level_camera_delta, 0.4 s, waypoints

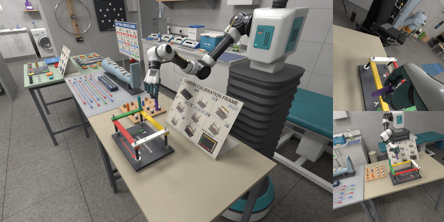R -71 425 864, -1 100 -4, -17 -4 -98, 9, tips 16 37 124, 22 62 123, 4 59 121, -10 40 66, -21 39 60. Base. Camera 1466, -2 52 86, 100 4 0

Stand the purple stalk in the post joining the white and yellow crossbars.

R544467341500441499491t499515495i499493497m500493496r500500500 B500500500
